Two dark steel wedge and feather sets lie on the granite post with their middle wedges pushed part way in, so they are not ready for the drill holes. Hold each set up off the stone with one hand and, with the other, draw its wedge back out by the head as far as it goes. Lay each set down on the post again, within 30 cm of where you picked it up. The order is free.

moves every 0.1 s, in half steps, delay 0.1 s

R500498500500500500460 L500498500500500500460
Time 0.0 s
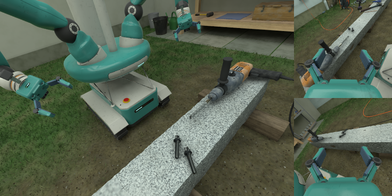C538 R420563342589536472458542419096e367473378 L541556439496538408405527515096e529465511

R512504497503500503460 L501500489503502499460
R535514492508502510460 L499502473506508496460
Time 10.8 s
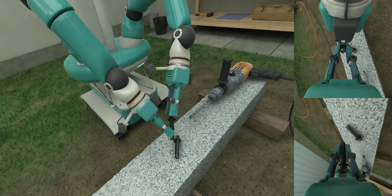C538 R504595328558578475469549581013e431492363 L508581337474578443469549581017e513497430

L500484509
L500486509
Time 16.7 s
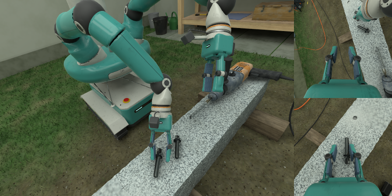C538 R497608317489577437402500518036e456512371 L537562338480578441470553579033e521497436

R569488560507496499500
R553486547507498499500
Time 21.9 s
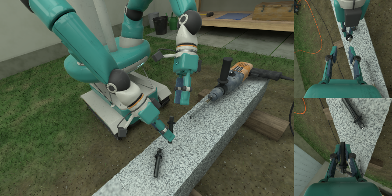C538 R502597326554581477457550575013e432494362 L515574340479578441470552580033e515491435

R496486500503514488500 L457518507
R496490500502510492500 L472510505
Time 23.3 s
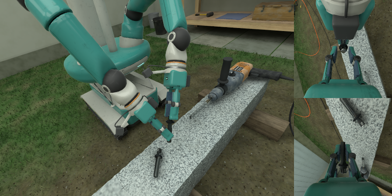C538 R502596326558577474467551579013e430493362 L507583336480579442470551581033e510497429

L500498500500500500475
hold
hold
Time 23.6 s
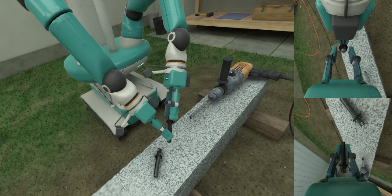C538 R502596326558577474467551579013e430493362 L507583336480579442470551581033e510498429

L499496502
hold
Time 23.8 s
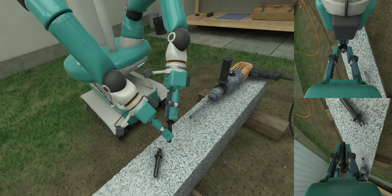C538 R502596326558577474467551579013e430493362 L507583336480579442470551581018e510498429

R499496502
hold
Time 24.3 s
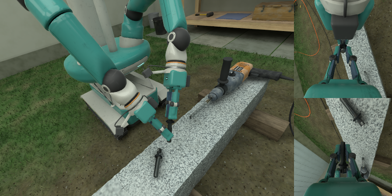C538 R502595326558577474467551579013e430493362 L507583336480579442470551581017e510498429

L503484508
L503484508
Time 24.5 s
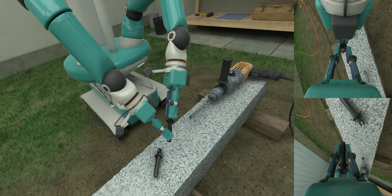C538 R502595326558577474467551579013e430492362 L507582336480579442470551581017e511497430

L504486506
L502488505
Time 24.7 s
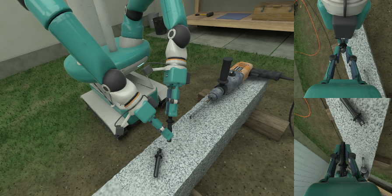C538 R502595326558577474467551579013e430492362 L507581337480579442470551581017e511496430

hold
hold
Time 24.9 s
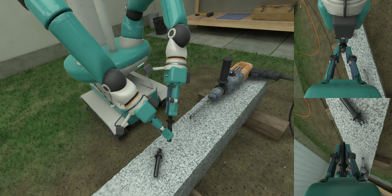C538 R502595326558577474467551579013e430492362 L507581338480579442470551581017e511495431

hold
L501492503500500500517
hold
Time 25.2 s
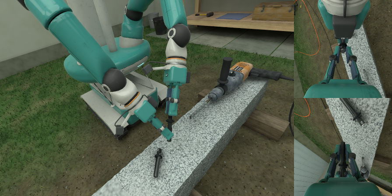C538 R502595326558577474467551579013e430492362 L507581338480579442470551581017e511495431

hold
hold
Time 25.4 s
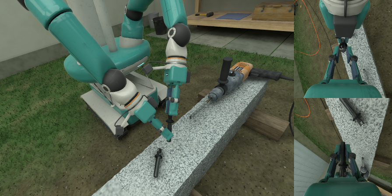C538 R502596326558578474466551579013e430492362 L508580338480579442470551581025e511495431

hold
hold
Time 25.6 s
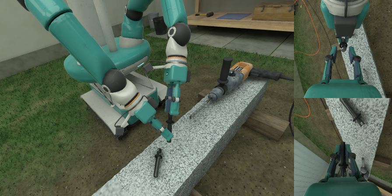C538 R502596326558578474467551579013e430493362 L508580338480579442470551581034e511494431

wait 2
L500496500
L502492501
L511474505
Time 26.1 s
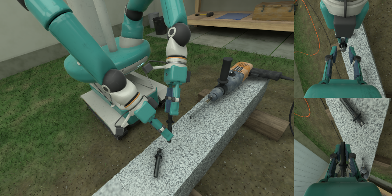C538 R502596326558578474467551579013e430493362 L508580338480579442470551581034e511494431

R500496500500498500500 L523454506500502500500
R502500501497494505500 L540434494
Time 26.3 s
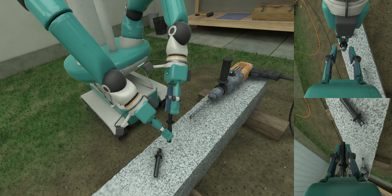C538 R502596326558578474467551579013e430493362 L509578338480579442470551581034e511493432

R504506502497486512500 L553426476
R506510501494480517500 L560424466
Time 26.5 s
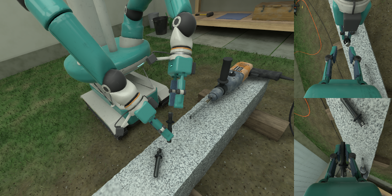C538 R502596326557578475464551578013e430493362 L513572338479579443471551581034e513491433

R507514499490476522500 L560428461498498499500
R508514497486476525500 L553438467
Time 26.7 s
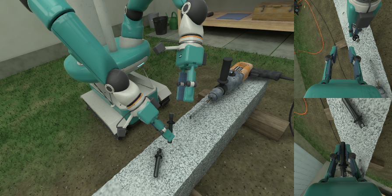C538 R502597326554581477455550574013e432494362 L519564334479579443471551581034e513493433

R508512497486476525500 L539450476
R508512497485478524500 L521470488
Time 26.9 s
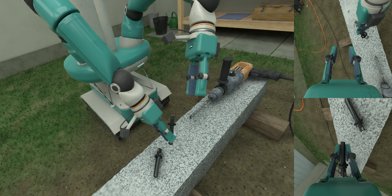C538 R503599326548585478444549567013e435495363 L525557330480579442470551580034e513497431

R509510495482480525500 L506488496498500499500
R511510496482480525500
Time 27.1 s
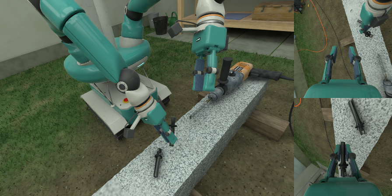C538 R504601325542588477435547559013e437497363 L528554329480579442470551580034e513501429

R509508495481482527500
R508510497479482526500
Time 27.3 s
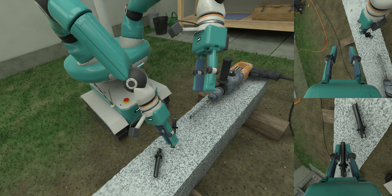C538 R505603325536590474426544551013e441498365 L528554329480579442470552580034e513500430

R508510497479484526500
R508510497481484527500
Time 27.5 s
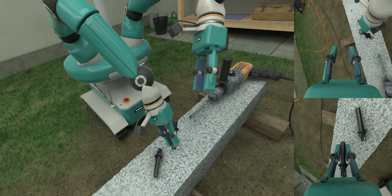C538 R506605324527591468417539540013e446501367 L528554329480579442470552580034e513500430

R508510497481484527500 L500496500
R506510496479484526500
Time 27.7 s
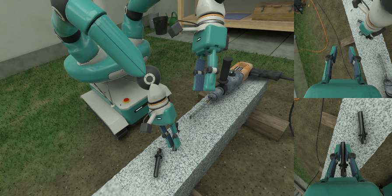C538 R507606324522591464413534534013e448502368 L528554329480579442470552580034e513500430

R506512496479484526500
R505512498481484527500
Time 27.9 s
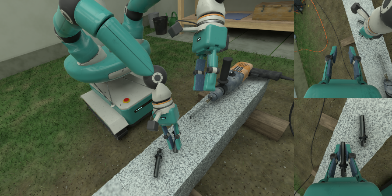C538 R508608324514589457407526525013e453506370 L528554329480579442470552580034e513500430

R505514498480484528500
R505516498481486527500
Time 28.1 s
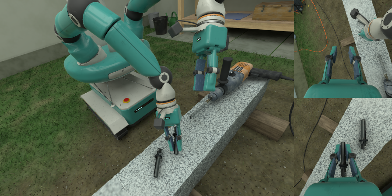C538 R508609323509588453404520519013e455508371 L528554329480579442470552580034e513500430

R505518498484486526500
R504522500486488520500
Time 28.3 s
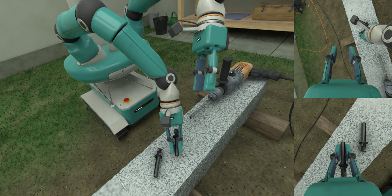C538 R509611323503585447401511513013e458512373 L528554329480579442470552580034e513500430

R503524499489492515500
R503520499494496508500
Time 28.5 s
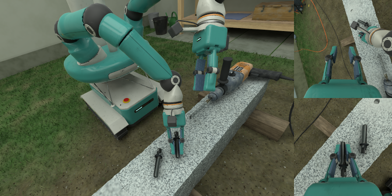C538 R509614323499582443400504508013e461517375 L528554329480579442470552580034e513500430

R500514500498498504500
R499506502
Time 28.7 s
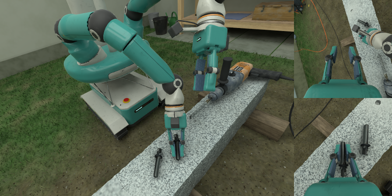C538 R510617323497581441400500506013e462520376 L528554329480579442470552580034e513500430

hold
R500496500
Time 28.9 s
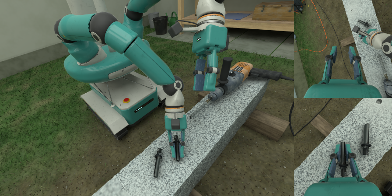C538 R510618323496580441400500505013e463522376 L528554329480579442470552580034e513500430

hold
R500498500500500500522
hold
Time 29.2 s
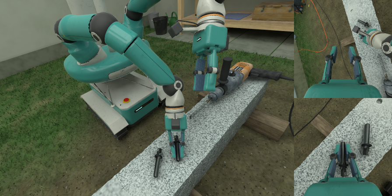C538 R510618322496581441400500505013e463522376 L528554329480579442470552580034e513500430

hold
hold
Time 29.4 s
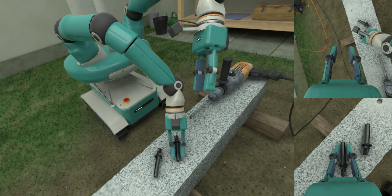C538 R510618322496580441400500505022e463522376 L528554329480579442470552580034e513500430

hold
hold
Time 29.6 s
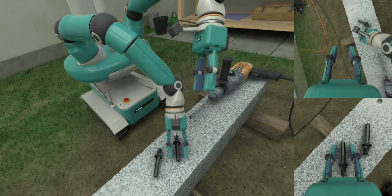C538 R510618323496580441400500505035e463522376 L528554329480579442470552580034e513500430

R499492502
R499474506
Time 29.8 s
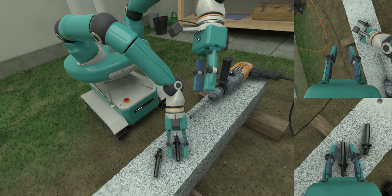C538 R510618323496581441400500505036e463522376 L528554329480579442470552580034e513500430

R500450513
R502426521
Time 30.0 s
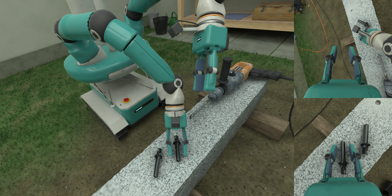C538 R510615323497580441400500505036e462520376 L528554329480579442470552580034e513500430

R501414527
R502408529
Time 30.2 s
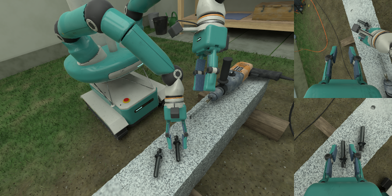C538 R510607326497580441400500505035e462513377 L528554329480579442470552580034e513501430

R501410531
R501422527
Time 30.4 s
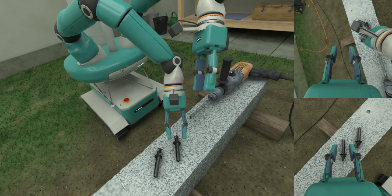C538 R510597329497580441400500505035e461504379 L528554329480579442470552580034e513501430

R502440521
R499466511
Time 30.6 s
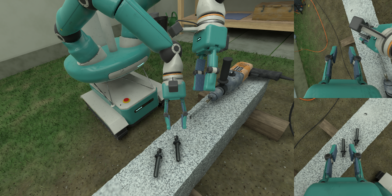C538 R510589332497580441400500505035e459497381 L528554329480579442470552580034e513501430

hold
hold
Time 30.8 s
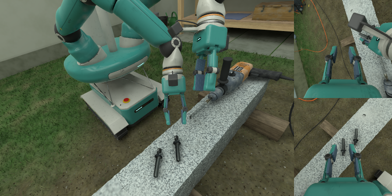C538 R510587333497580441400500505035e459494382 L528554329480579442470552580034e513501430

hold
hold
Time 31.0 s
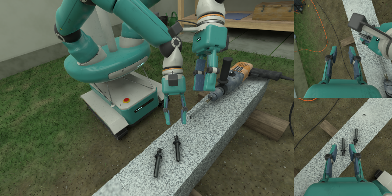C538 R510587333496581441400500505035e459494382 L528554329480579442470552580034e513500430

hold
hold
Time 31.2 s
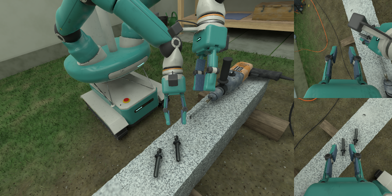C538 R510587333496581441400500505035e459494382 L528554329480579442470552580034e513500430

hold
hold
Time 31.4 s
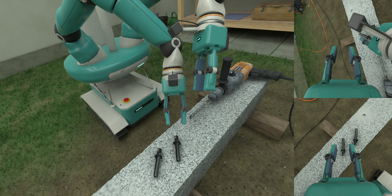C538 R510587333496581441400500505035e459494382 L528554329480579442470552580034e513500430

hold
hold
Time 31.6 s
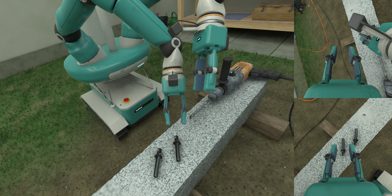C538 R510587333496581441400500505035e459494382 L528554329480579442470552580034e513500430

done
